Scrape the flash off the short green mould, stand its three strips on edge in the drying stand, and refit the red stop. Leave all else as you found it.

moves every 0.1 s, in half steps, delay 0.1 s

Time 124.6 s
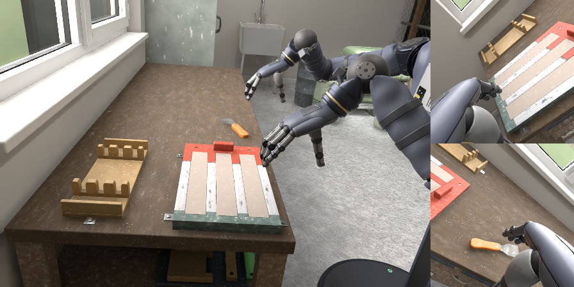C525 R546588531500600500400500506096t515488623i521606624m504606625r487607622l472604602e611575590 L543585412500600500600500494096t515512623i521394624m504394625r487393622l472396602e614581362

hold
R500494500 L500496500
R500482500e500484500 L500482500e500484500
R500468500e502466501 L500466500e500466500
R502454501e500456500 L502454501e500456500
R502446501e497452498 L502448501e495454502
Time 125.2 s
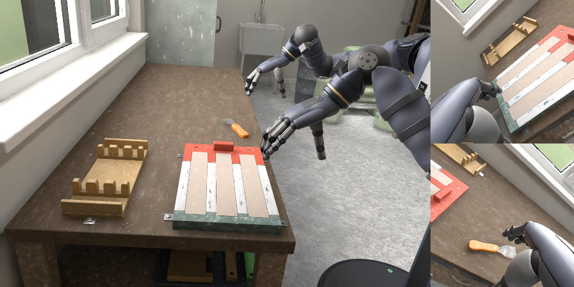C525 R546582531500600500400500506096t515488623i521606624m504606625r487607622l472604602e611568590 L543579412500600500600500494096t515512623i521394624m504394625r487393622l472396602e613575362

R500450500e498456499 L500452500e497456501
R500458500e500458500 L500458500e500458500
R500460500e500458500 L500458500e500458500
R500458500e500458500 L500456500e500458500
R500460500e502458501 L500460500e501458498
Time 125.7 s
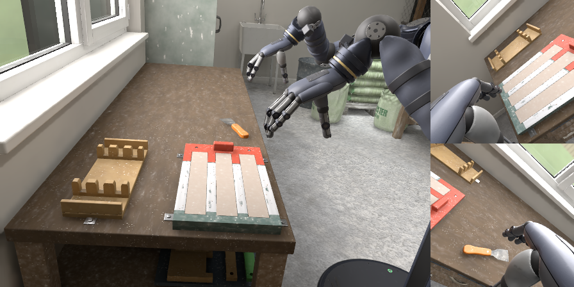C525 R546569531500600500400500506096t515488623i521606624m504606625r487607622l472604602e610556590 L543566412500600500600500494096t515512623i521394624m504394625r487393622l472396602e613563362

R500470500e503464502 L500468500e505462498
R500484500e503476502 L500484500e505476498
hold
hold
L500498500
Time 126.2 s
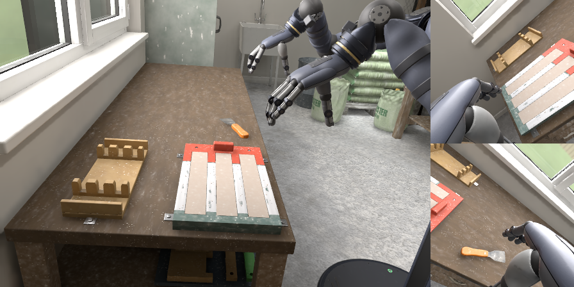C525 R546565531500600500400500506096t515488623i521606624m504606625r487607622l472604602e611551591 L543562412500600500600500494096t515512623i521394624m504394625r487393622l472396602e614558362

hold
hold
B500500505
B500500517
B500500532
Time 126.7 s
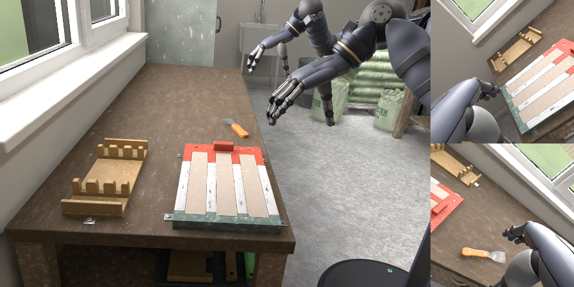C525 R545565529500600500400500504096t515488623i521606624m504606625r487607622l472604602e609551589 L545562410500600500600500496096t515512623i521394624m504394625r488393622l472396602e616558361

R500498496 L500500496 B500500546
R501498494 L501500494 B500500557
L503500495 B500500566
R501500498 B500500571
B500500573
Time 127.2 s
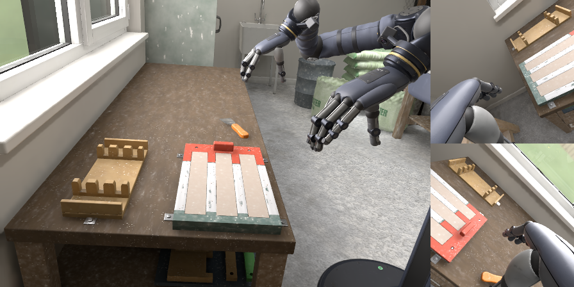C525 R537565497500600500402500482096t515488623i521606624m504606625r487607622l472604602e586551571 L563562382500600500598500518096t515512623i521394624m504394625r487393622l472396602e643558350

B500500570
B500500565
B500500557
B500500546
B500500532
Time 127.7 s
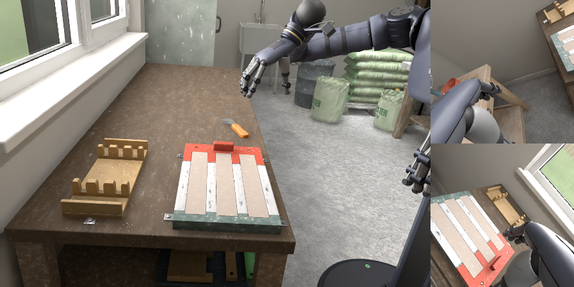C525 R536565464500600500408500460096t515488623i521606624m504606625r487607622l472604602e567551547 L588562357500600500592500540096t515512623i521394624m504394625r487393622l472396602e673558345

L498500503 B500500517
R498500503 B503500505
R499500506 L495498504 B513500500
B527500499
L493504496 B540500499
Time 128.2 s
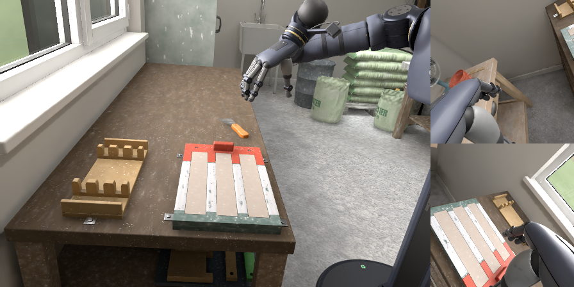C525 R533564459499600500410499457096t515488623i521606624m504606625r487607622l472604602e560551542 L587561354499600500590501543096t515512623i521394624m504394625r487393622l472396602e672558342

B550500498
B557500498
B561500499
B561500499
B557500499
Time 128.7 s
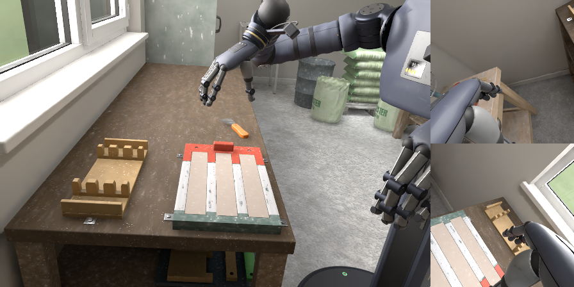C525 R504565446500600500409500458096t515488623i521606624m504606625r487607622l472604602e533551529 L558562340500600500591500542096t515512623i521394624m504394625r487393622l472396602e644558329

B549500499
B539500499
B527500499
R507494504 B513500499
B503500494
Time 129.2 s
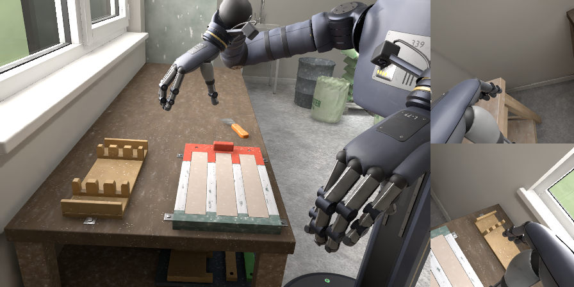C525 R486565438500600500409500458096t515488623i521606624m504606625r487607622l472604602e516551522 L540562332501600500591499542096t515512623i521394624m504394625r487393622l472396602e627558322

L507496504 B499500482
B499500467
R498502503 L495500504 B500500453
R495504504 B500500441
R497502505 L495500504 B500500433
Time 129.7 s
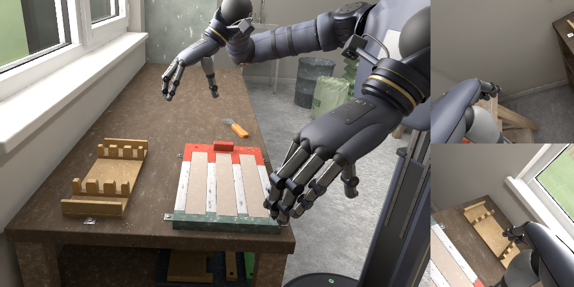C525 R486565458500600500404500471096t515488623i521606624m504606625r487607622l472604602e527551537 L525562346500600500596500529096t515512623i521394624m504394625r487393622l472396602e609558323

B500500429
B500500428
B500500429
B500500435
B500500444
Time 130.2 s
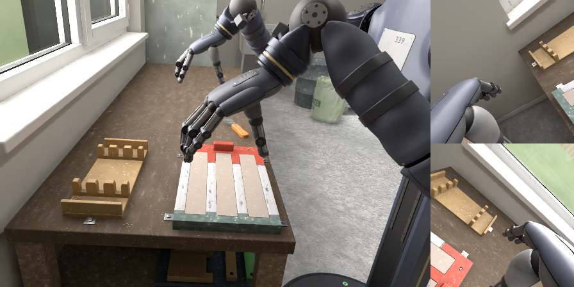C525 R493565496500600500400500497096t515488623i521606624m504606625r487607622l472604602e552551561 L501562378500600500600500503096t515512623i521394624m504394625r487393622l472396602e575558334

L501500498 B500500456
B500500469
R500498496 B500500484
R498500495 L501500494
hold
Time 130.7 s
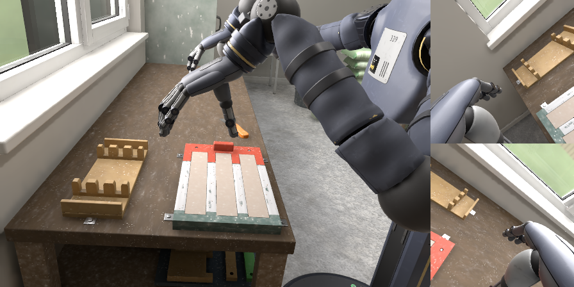C525 R497565509500600500400500507096t515488623i521606624m504606625r487607622l472604602e563551568 L494562391500600500600500493096t515512623i521394624m504394625r487393622l472396602e563558340

hold
hold
hold
R506508506500498500500t500505501i500496501m500495500r500495500l500497502 L507498492499498502500t500495501i500504501m500505500r500505500l500503502
R513518510500494500500t500512501i500488501m500488500r500488500l500491505 L514498478498494503500t500489501i500512501m500512500r500512500l500509505
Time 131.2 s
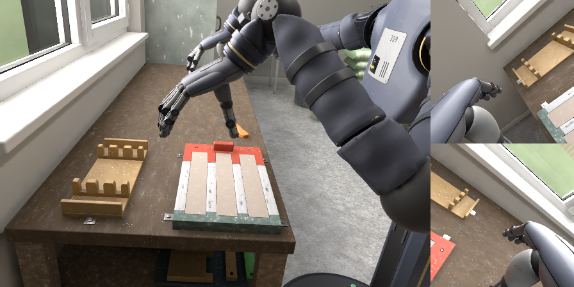C525 R498566509500600500400500506096t515489623i521605625m504605625r487606622l472604603e564552569 L494562390500600500600500494096t515511623i521395625m504395625r488394622l472396603e564558339

R526532519500490500500t500511501i500487501m500488500r500488500 L525494459497490505500t500489501i500513501m500512500r500512500
R539546529500484500500t500513500i500488500m500488500r500488500l501491504 L537492443496486507500t500487500i500512500m500512500r500512500l501509504
R550558537500482500500t500512500i500489500m500488500r500488500l501490503 L546490427497484510500t500488500i500511500m500512500r500512500l501510503
R554566539500480500500t500512500i500489500m500488500r500488500l500490502 L551490421497482510500t500488500i500511500m500512500r500512500l500510502
R552564538500480500500t500512500i500489500m500488500r500488500l500488501 L550490423495480509500t500487500i500511500m500512500r500512500l500512501e596454448
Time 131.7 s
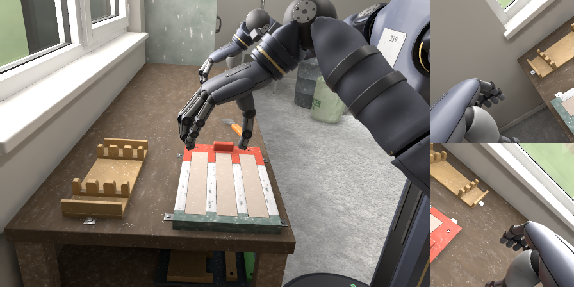C525 R507577516500600500400500494065t515507624i521586626m504587625r488587622l473589609e576554577 L502560375493600497600507505065t515493624i521414626m504413625r488413622l473411609e577554330

R547562538500480500500t500505500i500499500m500499500r500495500l500495500 L546490427495482509500t500488500i500511500m500512500r500512500l500512500e582488473
R547564538500480500500t500499500i500499500m500499500r500499500 L546490427495484509500t500490500i500512500m500512500r500512500l500512500e571532496
R551568540498478499500t500503500i500497500m500496500r500497500l500497500 L549492422495482509500t500491500i500506500m500507500r500507500l500506500e569550509
R549564539498480499500t500509499i500493499m500496499r500497500 L550492416495478509500t500498500i500506500m500505500r500505500l500505500e564558517
R547556535500482500500t500501500i500499500m500499500r500499500l500499500 L552492415493478508500t500497500m500503500r500503500l500503500
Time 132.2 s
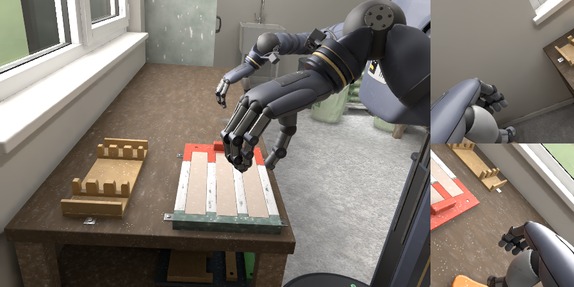C525 R520595527500600500403500474049t515515624i521579626m504579625r488579622l473580609e600548589 L515557355485598491596517522034t515477625i521429626m504429625r488429622l472426609e599555324

R535544527500486500500t500505500i500497500m500498500r500499500l500499500 L549494420493480508500t500499500i500502500m500501500l500503500
R520528518500492500500t500498500i500500501 L543496428494482506500t500491498i500505499m500503499
R509514509500496500500i500499500m500498500 L533496445495486504500t500499500i500501500m500501500
L521498466498492503500t500494499i500504499m500502500
L510500483499496502500t500502501i500498500m500500501
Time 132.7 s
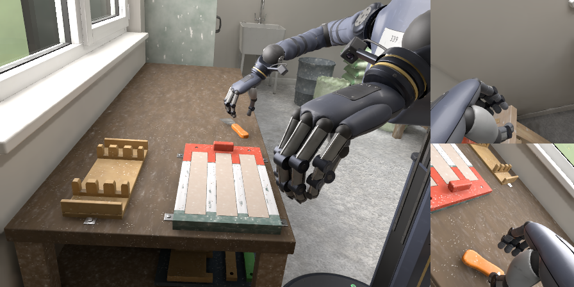C525 R527603532500600500406500465044t515517624i521576626m504576625r488577622l473579609e610540592 L526555336479597485590525536025t515473624i521434625m504432625r488431622l472430609e612570331

R500500500 L504502493
L501502498m500499500
hold
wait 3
L499498502
hold
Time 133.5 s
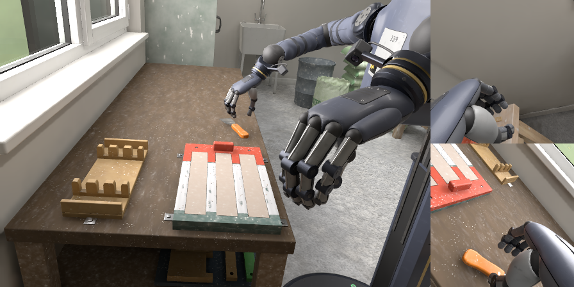C525 R527603532500600500406500465044t515517624i521576625m504576625r488577622l473579609e610540592 L527555335480597484590525536027t515474625i521432625m504432625r488431622l472430609e612571332

hold
R500510500
R500524500 L500500500
R501542498
R501552498
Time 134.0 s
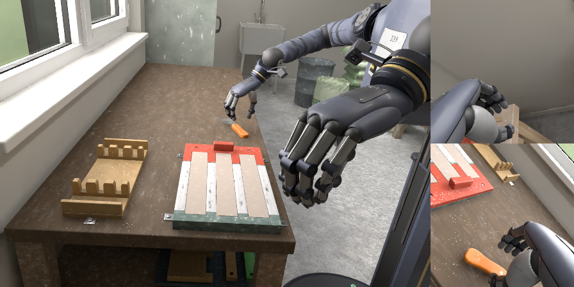C525 R527607532500600500406500466044t515517624i521576625m504576625r488577622l472579609e609541592 L526555335480597484590525536027t515474625i521432625m504432625r488431622l472430609e612570331

R501550498
R500538500
R500526500
R500518500
R500512500
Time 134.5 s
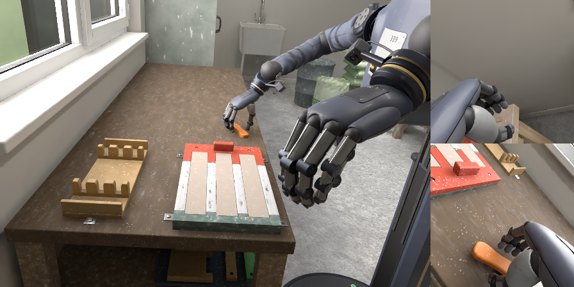C525 R527618531500600500406500465044t515517624i521576625m504576625r488577622l473579609e609548590 L526555335480597484590525536027t515474625i521432625m504432625r488431622l472430609e612570331

R500504500
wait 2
Rt500504500i500496500m500496500r500496500l500496500
Ri500495500m500495500r500495500l500495500
Rt500504500i500495500m500495500r500495500l500495500
Rt500504500i500495500m500495500r500495500l500495500
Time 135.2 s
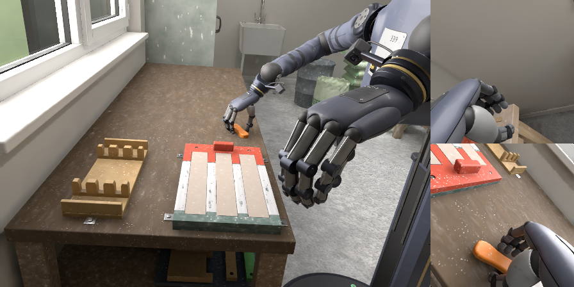C525 R527618531500600500406500465037t515520624i521572625m504572625r488573622l472575609e609548590 L526555335480597484590525536027t515474625i521432625m504432625r488431622l472430609e612570331

Ri500495500m500495500r500495500l500495500
Rt500503500i500495500m500495500r500495500l500495500
Rt500504500i500495500m500495500r500495500l500495500
Ri500494500m500495500r500495500l500495500
Rt500499500i500499500m500495500r500495500l500495500 L500500500
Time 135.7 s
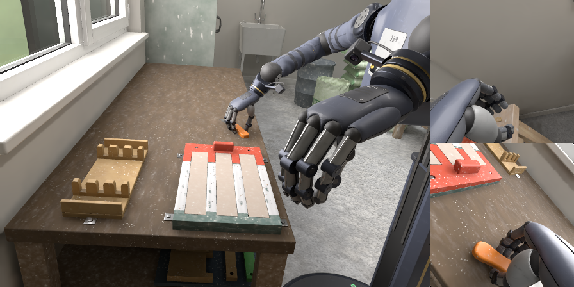C525 R527618531500600500406500465027t515524624i521566626m504566625r488566622l472568609e609548590 L526555335480597484590525536027t515474625i521432625m504432625r488431622l472430609e612570331

Rt500508498i500496498m500499499r500495500l500495500
Rt502524493i500489496m500496498
Rt504537486i499482494m500493497r500495498
Rt504538484i499480493m500491496r501494498
Rt503537484i499478492m501489496r501493497l500499500
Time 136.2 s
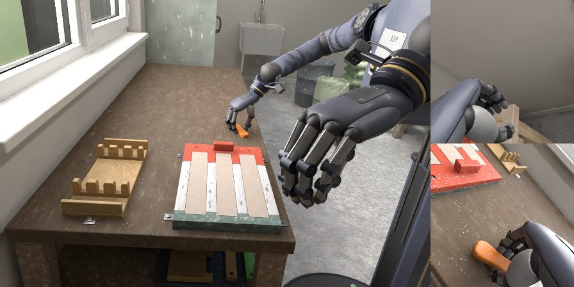C525 R527618531500600500406500465023t516527624i521565625m504564625r487562622l472561609e609548590 L526555335480597484590525536027t515474625i521432625m504432625r488431622l472430609e612570331

Ri499477491
hold
Rr500495498
Rl503491497
Rt501536484l504489496
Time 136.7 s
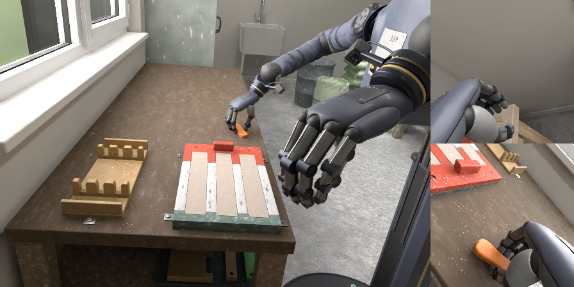C525 R527618531500600500406500465022t517527624i520565625m505563625r488561622l472561609e609548590 L526555335480597484590525536027t515474625i521432625m504432625r488431622l472430609e612570331

Rl504490496
Rl502494496
Rl501496497
Rl501498498
hold
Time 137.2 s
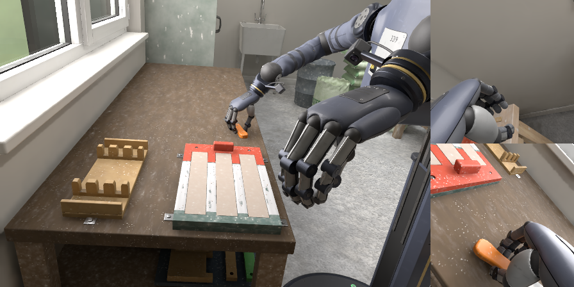C525 R527618531500600500406500465022t517527624i520565625m505563625r487561622l477547603e609548590 L526555335480597484590525536027t515474625i521432625m504432625r488431622l472430609e612570331

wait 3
R499488497
R501472494
R500446488
R500424479498500499500
R502412464496500500500
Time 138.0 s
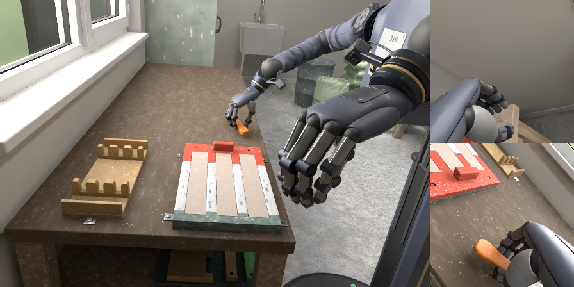C525 R527610530500600500406500466022t517528624i520565625m505563625r487561622l477547603e608545591 L526555335480597484590525536027t515474625i521432625m504432625r488431622l472430609e612570331

R503414446489502499500
R503430429484502496500
R504446415480502495500e457532483
R504458406477502496500e451540477
R505464402477504496500
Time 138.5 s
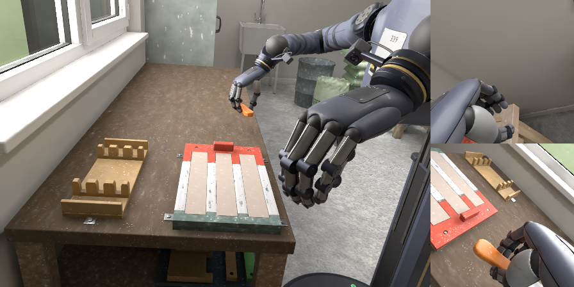C525 R528591511502599487405497467022t517528624i520565625m505563625r487561622l477547603e599550588 L526555335480597484590525536027t515474625i521432625m504432625r488431622l472430609e612570331

R505468402475504495500
R506470403474504497500
R506470403474504497500
R505470402475502495500 L500500500
R505472402477502496500
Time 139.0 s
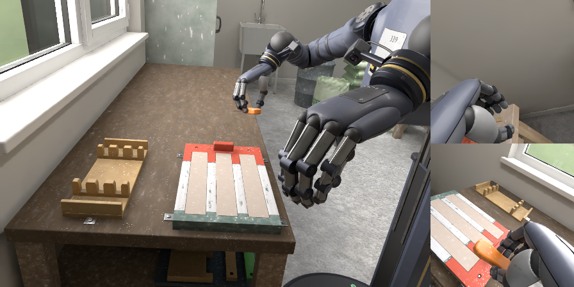C525 R529582484505593464404494472022t517528624i520565625m505563625r487561622l477547603e584565575 L526555335480597484590525536027t515474625i521432625m504432625r488431622l472430609e612570331

R506476400477504496500
R507480398477504496500
R507482398479506497500
R507486398478506499500
R507490398480506498500e472540411
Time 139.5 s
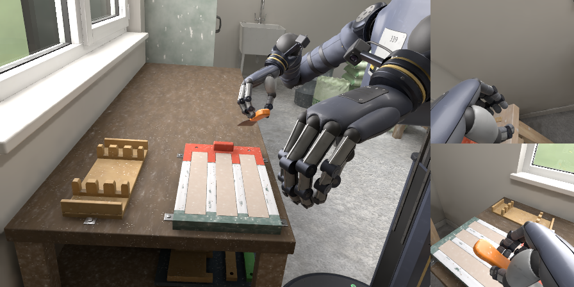C525 R530576455506583445403492477022t517528624i520565625m505563625r487561622l477547603e572579553 L526555335480597484590525536027t515474625i521432625m504432625r488431622l472430609e612570331

R507494398480504498500e477536409
R508496396482506499500e487538405
R508500396482506499500e495536403
R508502396484506500500e501530404
R508508396485506498500e507528405
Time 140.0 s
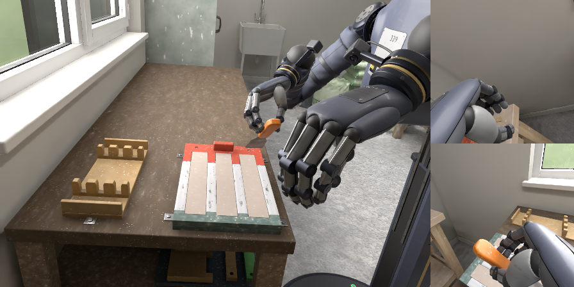C525 R532575427504573432402490483022t517528624i520565625m505563625r487561622l477547603e568588528 L526555335480597484590525536027t515474625i521432625m504432625r488431622l472430609e612570331

R508510396485506498500e513524407
R508510396487508499500e519520410
R507510398487508499500e506504421
R507510405487506499500e480484441
R506510416488506500500e465470455
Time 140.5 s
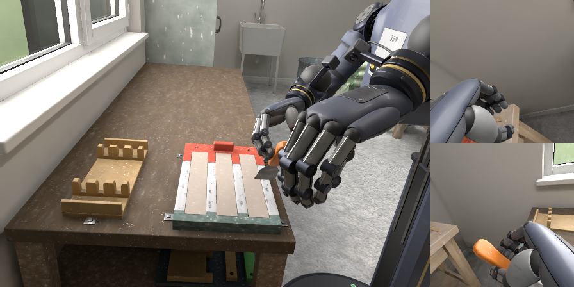C525 R534577398500563423401489491022t517528624i520565625m505563625r487561622l477547603e568590506 L526555335480597484590525536027t515474625i521432625m504432625r488431622l472430609e612570331

R502508439491504500500e465468469
R502504464494502499500e473474483
R501502487e485486494
R501500498e494496499
Re497500501
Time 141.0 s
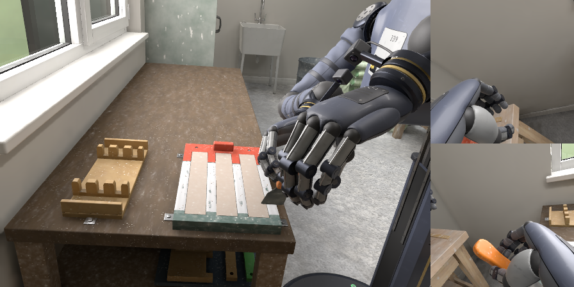C525 R534578386499559419401489494022t517528624i520565625m505563625r487561622l477547603e562585501 L526555335480597484590525536027t515474625i521432625m504432625r488431622l472430609e612570331

R499500502
hold
hold
R499500502
hold
R499500502
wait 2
R501508498502502501500e496496503
